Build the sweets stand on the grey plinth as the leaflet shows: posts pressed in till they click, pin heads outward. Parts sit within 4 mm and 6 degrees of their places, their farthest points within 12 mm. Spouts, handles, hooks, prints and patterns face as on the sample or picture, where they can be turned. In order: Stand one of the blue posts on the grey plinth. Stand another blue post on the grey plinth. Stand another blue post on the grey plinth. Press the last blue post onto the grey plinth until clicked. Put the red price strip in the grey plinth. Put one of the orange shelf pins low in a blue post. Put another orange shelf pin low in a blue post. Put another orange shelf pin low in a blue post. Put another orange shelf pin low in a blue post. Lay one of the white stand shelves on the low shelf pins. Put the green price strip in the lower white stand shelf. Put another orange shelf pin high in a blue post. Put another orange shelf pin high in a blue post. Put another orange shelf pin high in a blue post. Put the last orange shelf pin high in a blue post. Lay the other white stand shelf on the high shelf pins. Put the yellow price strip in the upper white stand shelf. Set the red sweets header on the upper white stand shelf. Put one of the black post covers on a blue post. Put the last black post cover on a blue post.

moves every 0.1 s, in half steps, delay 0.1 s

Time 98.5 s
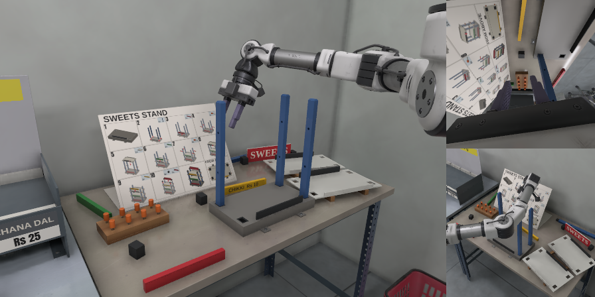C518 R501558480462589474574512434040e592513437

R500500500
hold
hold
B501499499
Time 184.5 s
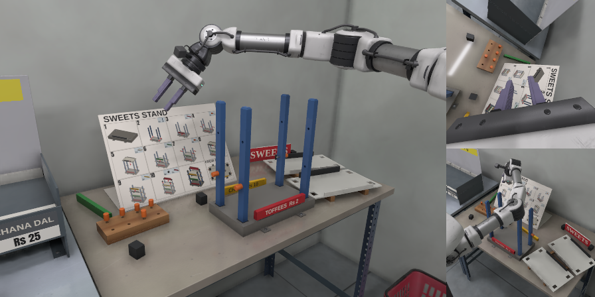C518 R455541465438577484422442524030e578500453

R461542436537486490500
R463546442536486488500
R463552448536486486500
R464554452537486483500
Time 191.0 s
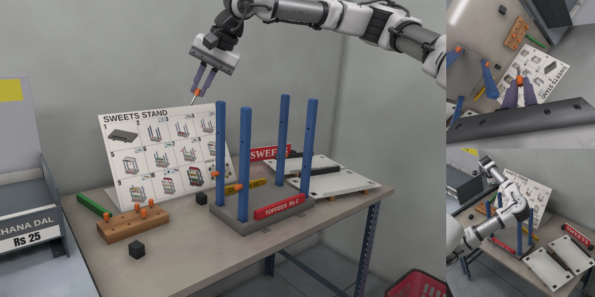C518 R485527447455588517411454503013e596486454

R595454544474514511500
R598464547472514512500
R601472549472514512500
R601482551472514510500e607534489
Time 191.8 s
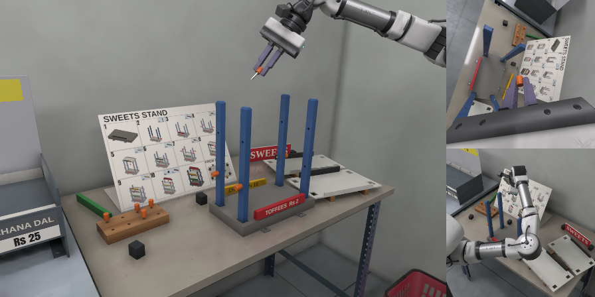C518 R526517466443582495423449539013e640499452

R596534546471512506500
R593544545471512506500
R592552541471510506500
R587562536470510504500
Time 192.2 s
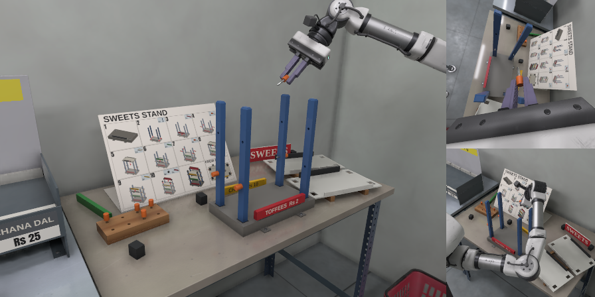C518 R546524474437576484430454555013e655512447

R584570533469510502500
R578576528469510502500
R575580525468508503500
R570584522468508503500
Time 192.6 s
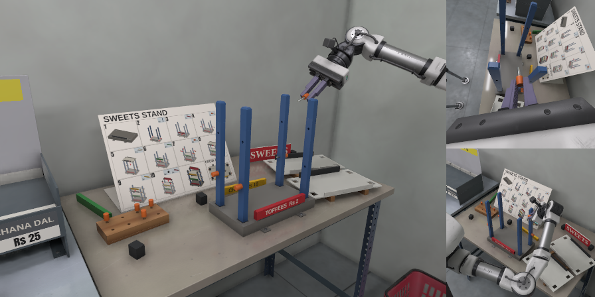C518 R561536480434570474435464567013e664526440

R567590517469508502500
R561594512469506500500
R557598509468506498500
R547602504468504498500e499544482
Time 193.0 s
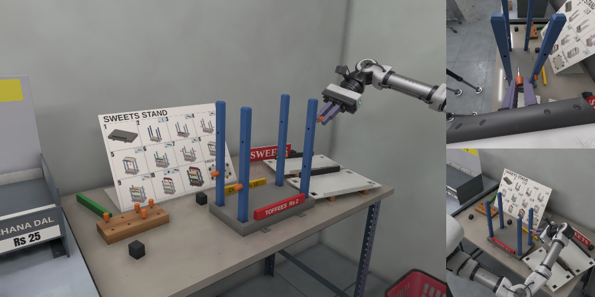C518 R576557483430560461440481577013e667538434

R536604494471504500500e497546482
R515604479475504499500e495548481
R493598467481504499500
R472572458489502499500
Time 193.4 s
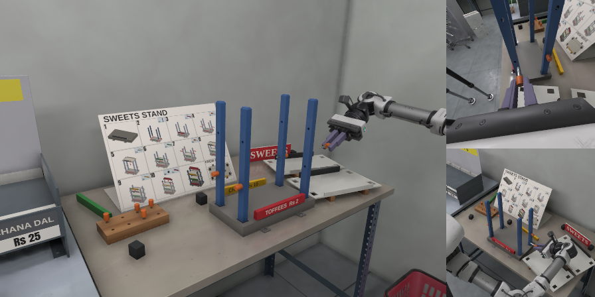C518 R582578481429552452442497582013e667548431

R459542457494500500500
R461518465
R473508476
R484502488
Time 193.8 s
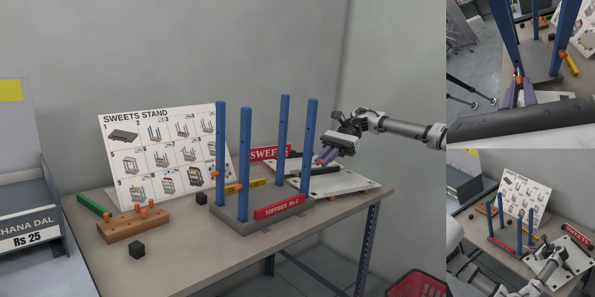C518 R574586473429550450442500582013e665556427

hold
hold
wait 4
R498500499
R496500495499500498500
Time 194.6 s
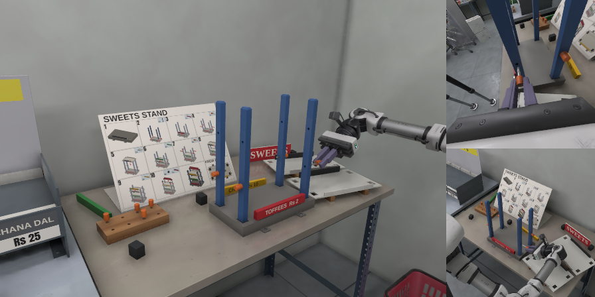C518 R573586472429550450443500582013e665556427

R493500491
R493498491
R492498492
R490500494
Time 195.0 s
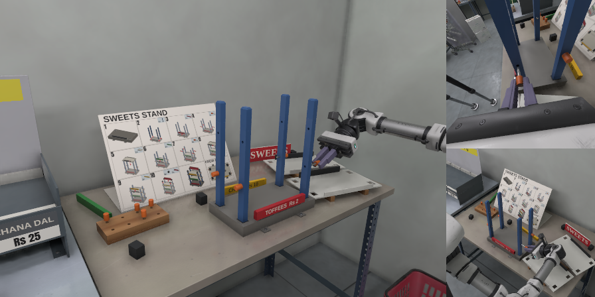C518 R572586471430550450443501582013e665556427

R490500494
R492500494
R492500492
R492500492
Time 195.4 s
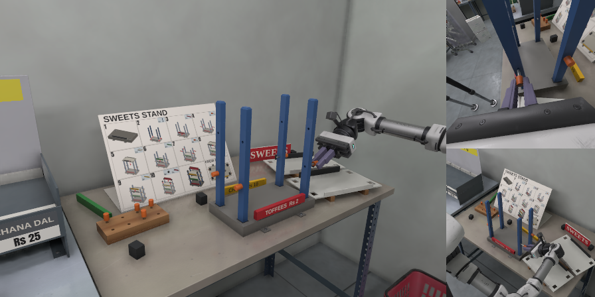C518 R570586470429550450443501582013e665557427

R490500493
R492500494
R492500494
R492500494
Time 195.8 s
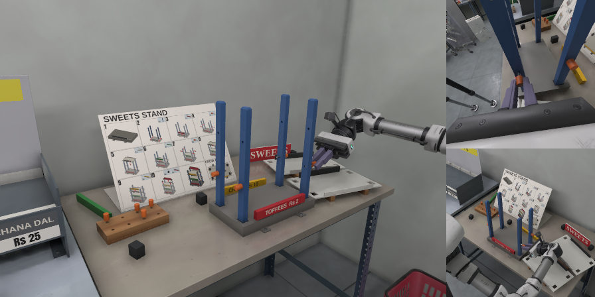C518 R568586468430550450442501582013e665557427

R490500494
R490500494
R492500494
R492500492
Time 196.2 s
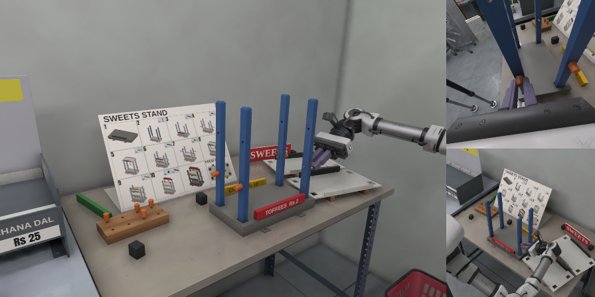C518 R567586467430550450442501582013e664558427

R492500494
hold
hold
R500500500
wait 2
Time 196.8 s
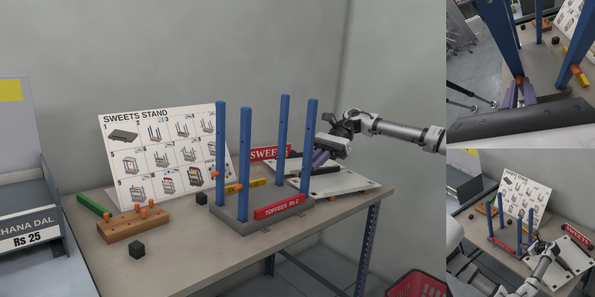C518 R566586466430550450443501582013e664558426

hold
R500500500
hold
hold
hold
R500500500500500500517
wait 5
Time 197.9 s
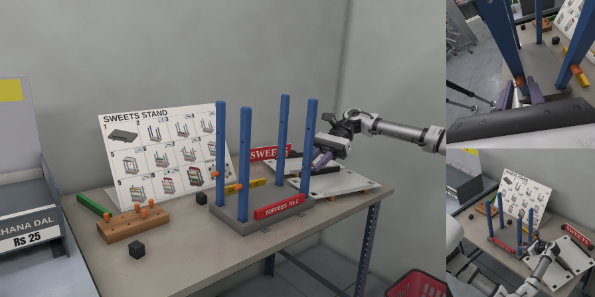C518 R566586466429550450442501582030e664558426

R502498501
R513490509
R525480522501502498500
R537472542504502491500
R540468555507504481500
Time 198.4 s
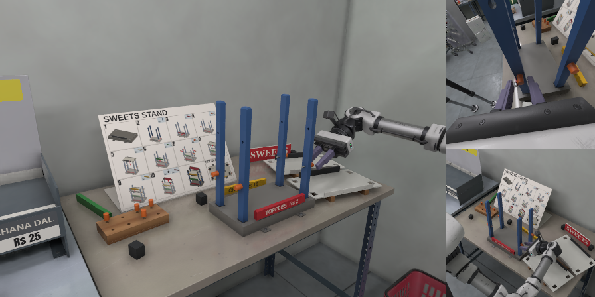C518 R567585468429550450443501582030e665556427

R535472567511504474500
R524478572514506469500
R515484575516506467500
R510490572515508465500
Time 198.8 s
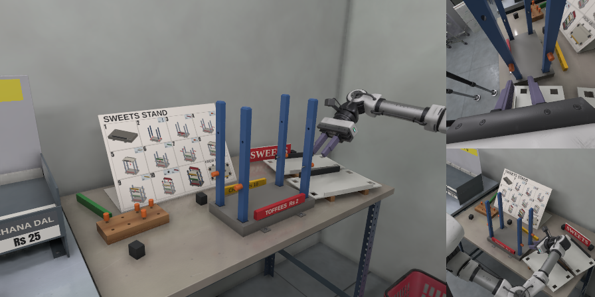C518 R575578481438565456446504584030e665544434

R505494569518508466500
R502498568518508466500
R504504567518508468500
R508510564520508467500
